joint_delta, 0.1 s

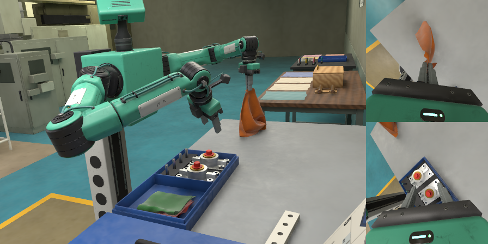R joints 69 61 -58 116 106 -80 -5, 511 -217 219, 0 53 -85, 84 -46 -28, 55. L joints 95 68 -83 115 -83 100 -84, 501 362 232, -1 0 -100, 76 -65 -1, 3. Torso joints 678. Base. Camera 871 -1184 526, -42 87 -27, 91 41 -7

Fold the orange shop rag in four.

R490485508500500524469505 L518476513489519523562503 B500500500
